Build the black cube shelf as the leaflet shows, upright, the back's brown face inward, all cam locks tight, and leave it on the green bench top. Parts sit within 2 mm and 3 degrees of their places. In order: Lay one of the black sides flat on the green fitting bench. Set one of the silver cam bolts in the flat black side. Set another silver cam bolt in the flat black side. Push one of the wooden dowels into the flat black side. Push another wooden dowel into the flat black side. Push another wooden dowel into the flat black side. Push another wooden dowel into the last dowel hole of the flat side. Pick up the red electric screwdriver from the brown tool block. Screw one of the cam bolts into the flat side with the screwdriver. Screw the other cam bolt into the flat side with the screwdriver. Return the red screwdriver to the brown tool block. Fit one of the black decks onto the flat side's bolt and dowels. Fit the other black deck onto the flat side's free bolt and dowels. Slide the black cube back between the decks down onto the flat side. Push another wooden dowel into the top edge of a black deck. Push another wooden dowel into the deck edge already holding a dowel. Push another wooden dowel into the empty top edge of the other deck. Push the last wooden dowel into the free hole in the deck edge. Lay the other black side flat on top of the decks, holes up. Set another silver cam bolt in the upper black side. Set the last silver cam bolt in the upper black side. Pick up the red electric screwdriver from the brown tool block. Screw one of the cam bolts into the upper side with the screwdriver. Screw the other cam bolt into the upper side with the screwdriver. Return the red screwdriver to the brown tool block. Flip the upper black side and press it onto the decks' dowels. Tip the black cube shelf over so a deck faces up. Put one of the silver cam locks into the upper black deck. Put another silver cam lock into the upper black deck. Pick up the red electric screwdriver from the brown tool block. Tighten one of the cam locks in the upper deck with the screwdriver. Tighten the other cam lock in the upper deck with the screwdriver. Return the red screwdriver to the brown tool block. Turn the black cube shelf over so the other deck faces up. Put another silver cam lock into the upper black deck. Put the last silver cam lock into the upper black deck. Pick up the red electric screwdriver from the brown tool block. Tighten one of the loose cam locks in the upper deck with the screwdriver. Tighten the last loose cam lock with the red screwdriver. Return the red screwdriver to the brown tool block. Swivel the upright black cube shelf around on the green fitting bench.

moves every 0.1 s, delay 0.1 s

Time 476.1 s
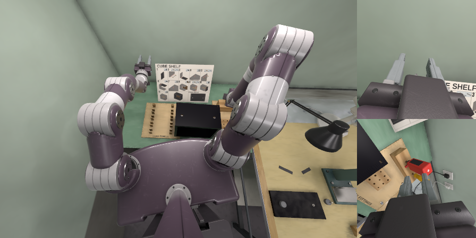C566 R579673354522582553526443578024e564558315 L446651423503499600600504497049e445600319

R540548468486519509500
R539547468487519509500
R538547468487519510500
R537547468487518511500
R537547468488518511500
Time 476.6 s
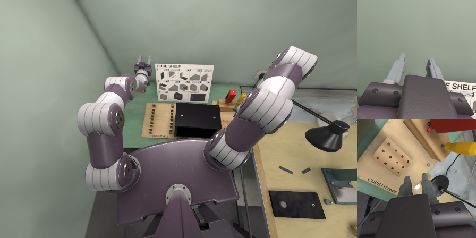C566 R599698339519595524560470574024e585576317 L446651423503499600600504497049e445600319

R536546469489518511500
R535544471490517510500
R531539474491515510500
R524528480494511508500
R516517486497507505500
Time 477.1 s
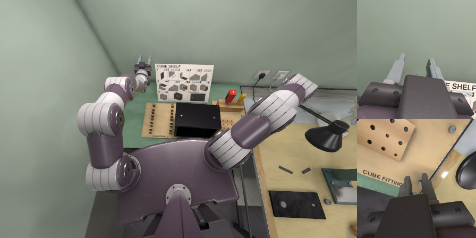C566 R616721325503600503582496557024e601598311 L446651423503499600600504497049e445600319

R507508492498504502500
hold
hold
hold
hold
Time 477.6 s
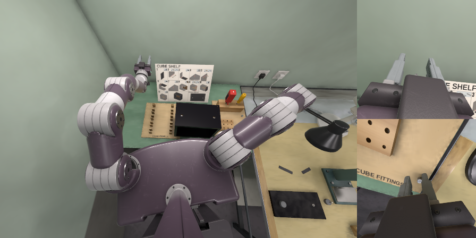C566 R619725323499600500585500553024e603600310 L446651423503499600600504497049e445600319

hold
hold
R499498500
hold
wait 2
R502501495
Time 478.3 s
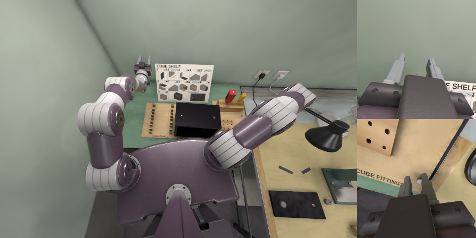C566 R619725323500600500585500553024e602600310 L446651423503499600600504497049e445600319

R505504490
R509507485500500499500
R511510483
R508513488
R503514495
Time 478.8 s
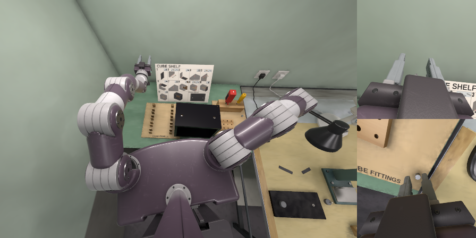C566 R623729317500600500585500553024e606605306 L446651423503499600600504497049e445600319

R500512499
R499510499
R499505499
hold
hold
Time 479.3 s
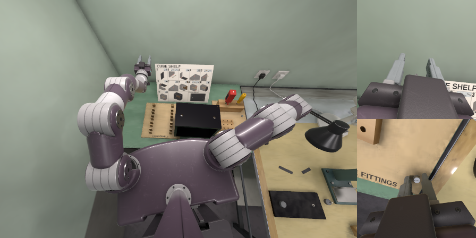C566 R624734317500600500585500553024e606610306 L446651423503499600600504497049e445600319

R499499498500500500476
hold
hold
hold
R499498499
R499491499
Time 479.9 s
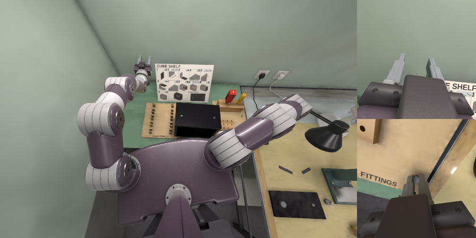C566 R624734317500600500585500553013e606610306 L446651423503499600600504497049e445600319

R498483500
R490471502
R479462503
R467457505
R459455507501502501500
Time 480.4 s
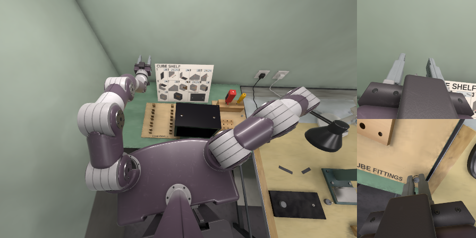C566 R618721318501600500585499553013e601593308 L446651423503499600600504497049e445600319

R455454508501504501500
R455455507500506501500
R455455508500508502500
R455455508500510502500
R454455508500511502500
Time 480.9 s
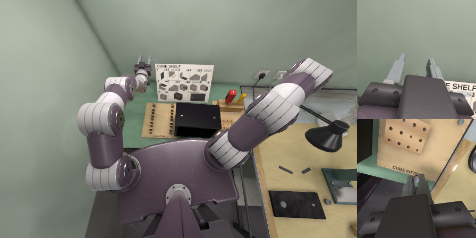C566 R595697322501600501590498544013e584569313 L446651423503499600600504497049e445600319

R454455508500512502500
R452457509500512502500
R450460510501511502500
R447466511500509502500
R443473512500508503500
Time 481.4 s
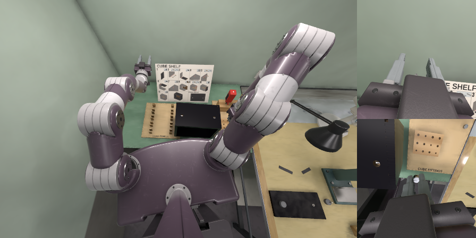C566 R571676327500600502597499524013e562549312 L446651423503499600600504497049e445600319

R439481512500507503500
R437487513500505503500
R436495513500505503500
R436501513499505503500
R436504513499506503500
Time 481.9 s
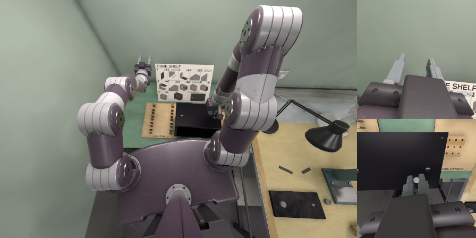C566 R539670333498600502599501513013e538545315 L446651423503499600600504497049e446600319

R437505513499506503500
R440506511500507503500
R444505510500507502500
R458503508499505502500
R473502505499503502500
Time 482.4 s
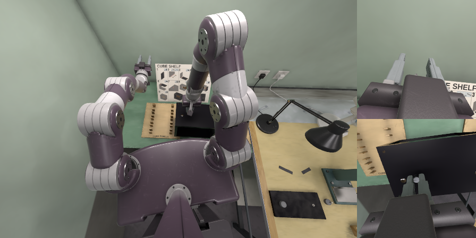C566 R510674338497600501600503502013e519550318 L446651423503499600600504497049e446600319

R487501502
hold
hold
R500499499
hold
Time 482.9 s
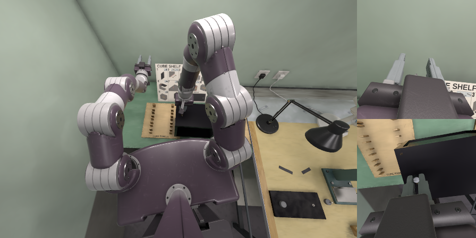C566 R505675339495600500600505500013e517551318 L446651423503499600600504497049e446600319

R500501495
R500504490
R500508485
R500510483
R500509488
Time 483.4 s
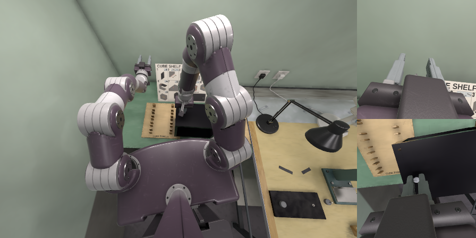C566 R505677335495600500600505500013e516553318 L446651423503499600600504497049e446600319

R500507495
hold
R501502499
hold
hold
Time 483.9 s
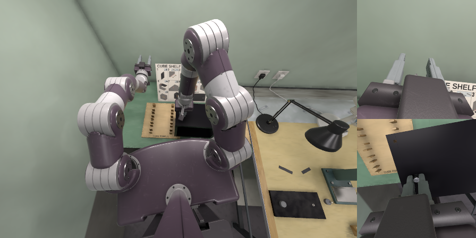C566 R505679333495600500600505500013e515554318 L446651423503499600600504497049e446600320

hold
R501498499
R501496498
R501499499
R500504498
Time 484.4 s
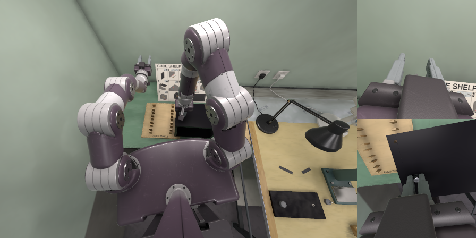C566 R505679333495600500600505500012e515553317 L446651423503499600600504497049e446600319

R500504498
hold
hold
hold
hold
R500497500
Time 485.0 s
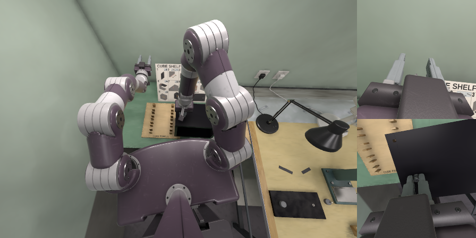C566 R505680333495600500600505500013e515554318 L446651423503499600600504497049e446600319

R500494501
R500498500
R500504499
hold
R500501499
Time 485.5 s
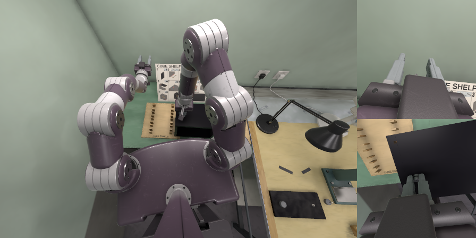C566 R505680333495600500600505500013e515554318 L446651423503499600600504497049e446600319

hold
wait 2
R501497499
R502495499
R502498499
R501504498
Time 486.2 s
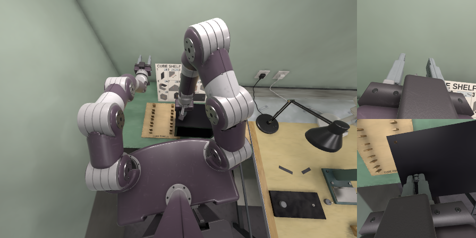C566 R505679333495600500600505500013e516553318 L446651423503499600600504497049e446600319

R501505499
R501502499
hold
hold
hold
R500497499
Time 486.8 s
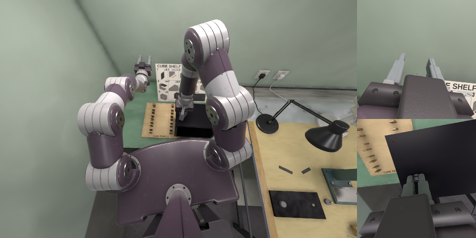C566 R505680333495600500600505500012e516554318 L446651423503499600600504497049e446600319

R499495498
R499498498
R499504498
hold
R500501499
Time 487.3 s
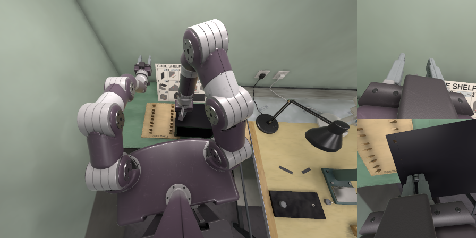C566 R504680333495600500600505500013e515554318 L446651423503499600600504497049e446600319

hold
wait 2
R500502499
R500503499
R500503499
hold
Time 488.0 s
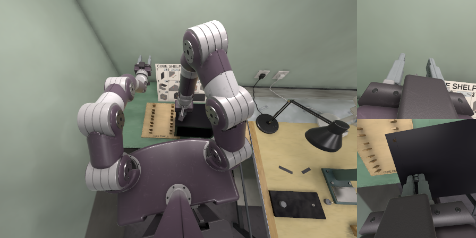C566 R504680333495600500600505500012e515555318 L446651423503499600600504497049e446600319

hold
R500497500
R501493501
R501491507
R501493512
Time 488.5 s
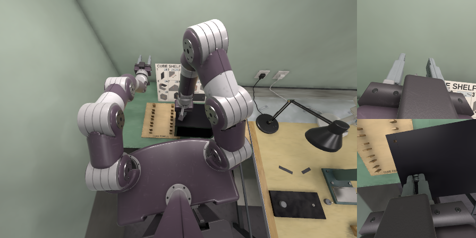C566 R505679333495600500600505500012e516553318 L446651423503499600600504497049e446600319

R501498515
R501502515
R501504509501500500500
R501504502
hold
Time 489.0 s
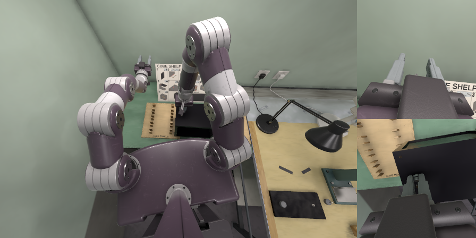C566 R505679340495600500600505500012e517554321 L446651423503499600600504497049e446600319

hold
hold
hold
R501501499
R501501499500500500510
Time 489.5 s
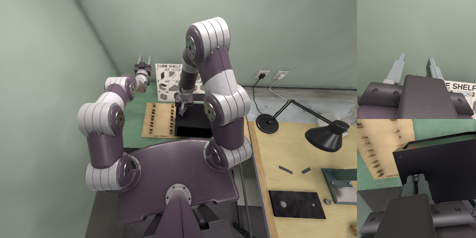C566 R505679340495600501600505500012e517554321 L446651423503499600600504497049e446600319

R501500499500500500508
hold
hold
hold
hold
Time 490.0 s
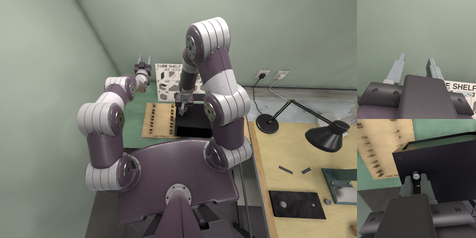C566 R505679340495600500600505500020e517554321 L446651423503499600600504497049e446600319

hold
R500500501
R500501503
R501501504
R501500504
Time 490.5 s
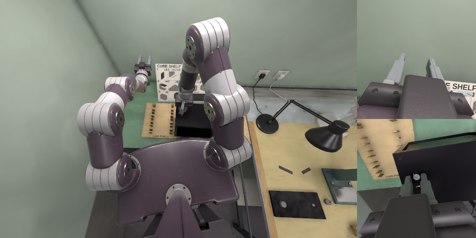C566 R505679341495600500600505500020e517555321 L446651423503499600600504497049e446600319

R501499503
hold
R500500499
R500500498500500500480
hold
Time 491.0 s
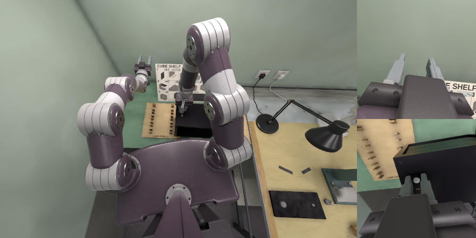C566 R505679342495600500600505500020e517555322 L446651423503499600600504497049e446600319

R500499499
hold
hold
R500497497
R500494494
R500495489
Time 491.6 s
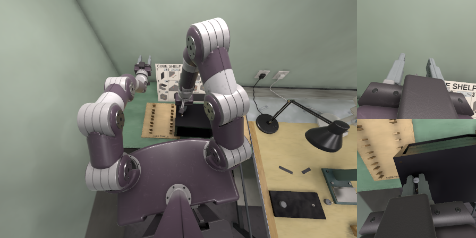C566 R505679342495600500600505500012e517554321 L446651423503499600600504497049e446600319

R500498484
R500500481
R500499482
R500501486
R500502493
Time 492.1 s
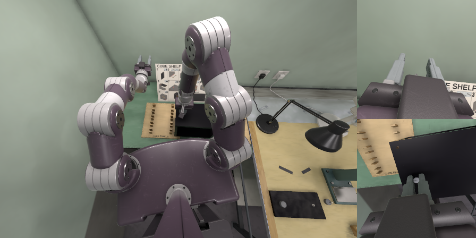C566 R505678334495600501600505500012e516553318 L446651423503499600600504497049e446600319

R500501497
R500500498
hold
hold
hold
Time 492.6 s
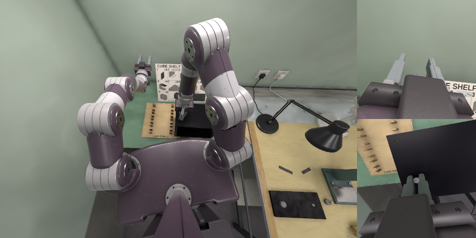C566 R505679333495600500600505500012e516553318 L446651423503499600600504497049e446600319

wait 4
R501501498
R501502498
R501502498
R500502498
hold
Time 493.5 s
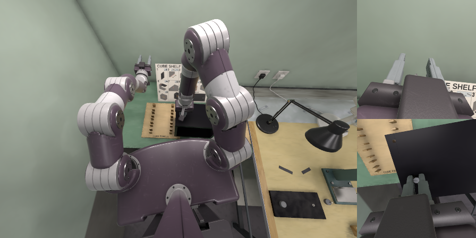C566 R505680333495600500600505500012e515554318 L446651423503499600600504497049e446600319

hold
hold
R501502499
R500503499
R501503498
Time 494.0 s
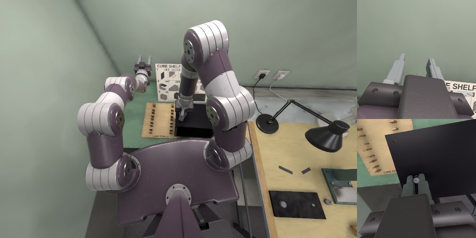C566 R505681333495600500600505500012e515555318 L446651423503499600600504497049e446600319

hold
hold
hold
R501500498500500500510
hold
hold
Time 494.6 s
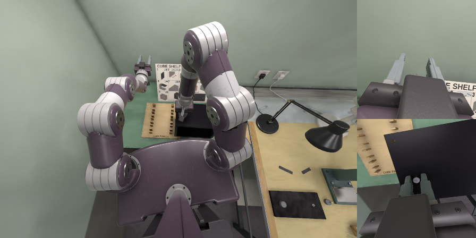C566 R505681332495600500600505500022e515555318 L446651423503499600600504497049e446600319

hold
R500495499
R500487499
R508482497500503500500
R525481494500508500500
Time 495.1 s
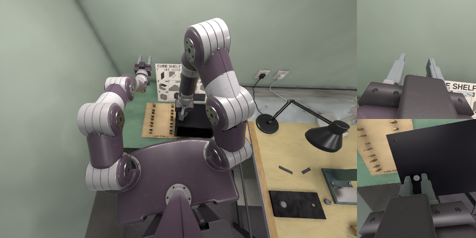C566 R506677332495600500600505499022e517551316 L446651423503499600600504497049e446600319

R542485491500515500500
R555493488500521500500
R562499486500526499500
R564501485500529499500
R564501484499532499500
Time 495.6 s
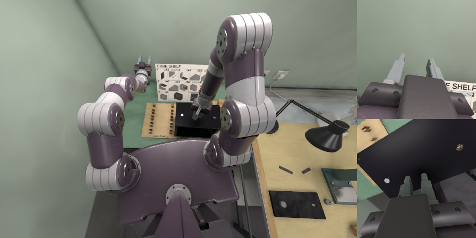C566 R533672328494600503592506461022e537547310 L446651423503499600600504497049e445600319

R563502484499533499500
R563502485499534498500
R563503486499534498500
R562507490499532498500
R562512495499530498500
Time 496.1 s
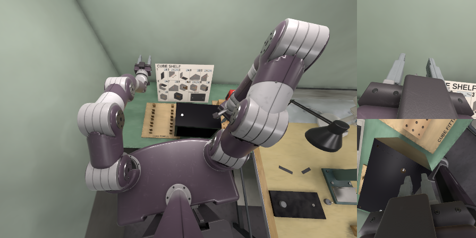C566 R566673323496600504554506416022e561548306 L446651423503499600600504497049e445600319

R561517501499526498500
R558523507499521499500
R554528514499516499500
R549533521500512498500
R544536525500509498500
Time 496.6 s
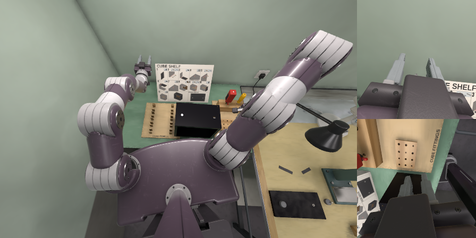C566 R594686329497600503521504402022e584561314 L446651423503499600600504497049e445600319

R540537527500507498500
R539537528500506498500
R539538529500505498500
R540538530500505498500
R539538530500505499500
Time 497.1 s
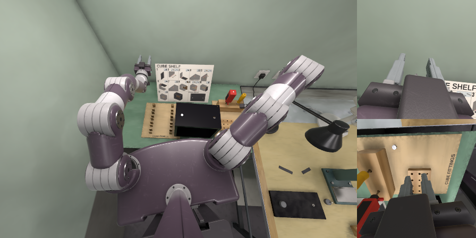C566 R615706344499600501511501401022e595586321 L446651423503499600600504497049e445600319

R538537529500505499500
R536535527500504498500
R529529522500503498500
R520519515501502498500
R511510508501502498500
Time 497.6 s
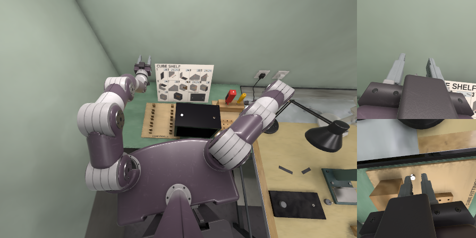C566 R631723357499600500504500400022e597615323 L446651422503499600600504497049e445600319

R504504503
hold
hold
hold
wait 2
R499498499
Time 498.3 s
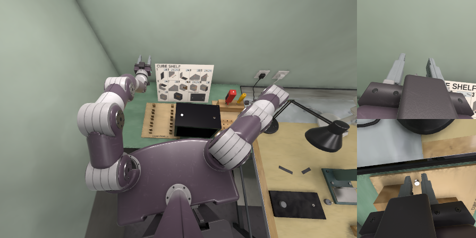C566 R633724358501600500503500400022e597617323 L446651423503499600600504497049e445600319

hold
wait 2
R497499499500491500500
R496499499500482500500
R494500499500471500500
R493501500500462500500
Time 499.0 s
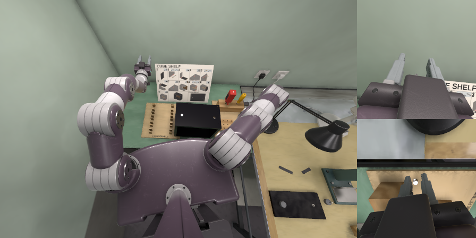C566 R631725358500600500527500404022e597617323 L446651423503499600600504497049e445600319

R493501500500457500500
R493501500500456500500
R493501499500456499500
R493502499500456499500
R493501499500456500500
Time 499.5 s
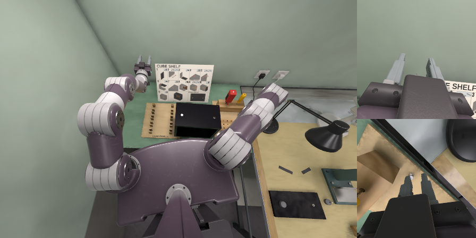C566 R628726358500600501588500452022e596616324 L446651423503499600600504497049e445600319

R492501500499456500500
R491502500499456500500
R490503500500459500500
R491507500501470500500
R493512499500482499500
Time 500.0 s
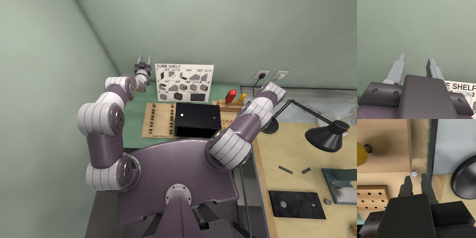C566 R624728359499600501597501522022e595617325 L446651423503499600600504497049e445600319

R496515499
R498512499500498500500
R499507499
hold
hold
